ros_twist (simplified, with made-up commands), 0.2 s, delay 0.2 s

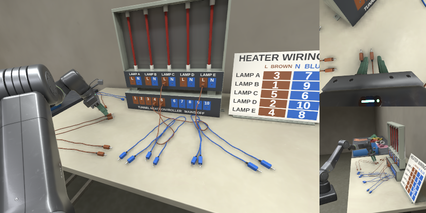R 760 190 55, 20 -37 -91, -88 -47 0, 27. Base. Camera 45 -176 430, 89 8 -45, 5 -99 -9

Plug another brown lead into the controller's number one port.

twist: {linear: {x: 0.008, y: -0.010, z: -0.048}, angular: {x: 0.00, y: 0.00, z: 0.00}}
gripper: {position: 0.027}
cmd_vel: {linear: {x: 0.000, y: 0.000}, angular: {z: 0.00}}
